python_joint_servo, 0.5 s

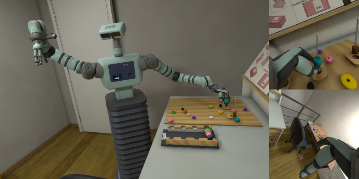R joints 39 127 -9 101 149 -91 42, 338 -421 514, 0 0 -100, 100 0 0, 81, tips 13 -10 103, 18 89 104, 3 90 105. L joints -23 49 27 95 43 -57 86, 309 673 59, 45 -3 -89, -29 -95 -11, 4, tips 13 -28 104, 13 -51 105, 6 -38 53. Torso joints 399. Base. Camera 1279 -111 565, -95 15 -29, 19 97 -13
right.servo_j([0.687, 2.218, -0.163, 1.762, 2.604, -1.594, 0.735])
right.gripper.move(0.081)
right.move_thumb(0.013, -0.010, 0.103)
right.move_index(0.018, 0.089, 0.104)
right.move_middle(0.003, 0.090, 0.105)
left.servo_j([-0.405, 0.857, 0.467, 1.664, 0.743, -0.986, 1.501])
left.gripper.move(0.004)
left.move_thumb(0.013, -0.028, 0.104)
left.move_index(0.013, -0.051, 0.105)
left.move_middle(0.006, -0.038, 0.053)
torso.move(0.399)
base.move(0.000, 0.000, 0.000)

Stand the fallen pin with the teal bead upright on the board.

left.servo_j([-0.422, 0.770, 0.544, 1.619, 0.826, -0.809, 1.516])
left.gripper.move(0.000)
left.move_thumb(0.017, -0.058, 0.089)
left.move_index(0.019, -0.024, 0.089)
